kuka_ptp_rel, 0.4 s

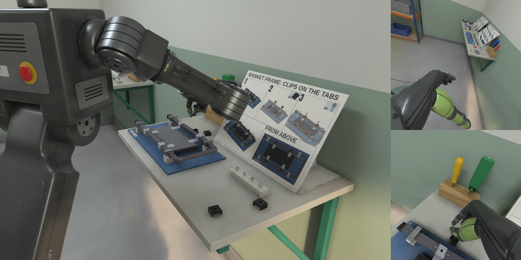R joints 48 42 -62 105 21 -78 99, 548 -182 79, 20 27 -94, 82 -57 1, 0, tips 15 38 125, 16 55 126, 6 43 75, -10 40 66, -21 39 60. L joints -36 62 83 125 80 -91 89, 333 482 367, 57 -51 -64, -45 -85 27, 96, tips 15 12 123, 21 -106 124, 4 -106 125, -13 -107 122, -28 -104 102. Torso joints 464. Base. Camera -515 -598 467, 87 33 -37, 36 -93 0

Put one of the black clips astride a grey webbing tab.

R: PTP_REL {A1 2.94, A2 3.52, A3 -1.62, A4 0.42, A5 7.54, A6 5.00, A7 -15.61}
R: GRIP(23.9)
R: SET_thumb({thumb_x 0.0, thumb_y -10.6, thumb_z -0.1})
R: SET_index({index_x -0.5, index_y 10.9, index_z -0.6})
L: PTP_REL {A1 0.00, A2 -0.02, A3 -0.01, A4 -0.04, A5 0.00, A6 0.01, A7 -0.05}
